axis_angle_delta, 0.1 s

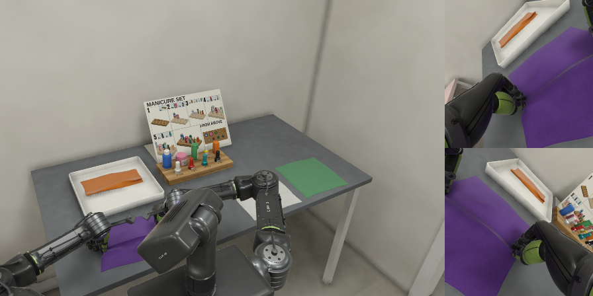R 519 -105 17, 1 0 -100, 100 6 1, 0, tips 15 36 125, 21 50 125, 4 51 126, -13 47 122, -28 49 109. L 528 105 17, 0 0 -100, -100 8 0, 0, tips 16 -38 125, 23 -50 126, 4 -49 125, -13 -47 122, -28 -49 109. Base. Camera -419 247 967, 72 -46 -51, -52 -85 5

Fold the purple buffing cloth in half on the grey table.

right position: 0.0 0.0 -0.1; rotation: -0.41 0.87 -0.27 0.1; thumb: 0.2 1.8 -0.5; index: -0.1 -0.8 -0.3; middle: 0.1 -0.3 -0.2; ring: 0.0 0.0 0.0; little: 0.0 0.1 0.0
left position: 0.0 0.0 -0.1; thumb: 0.1 -2.2 -0.8; index: -0.3 1.2 -0.4; middle: 0.1 0.6 -0.3; ring: 0.0 0.0 0.0; little: 0.0 0.0 0.0
base: 0.0 0.0 0.0
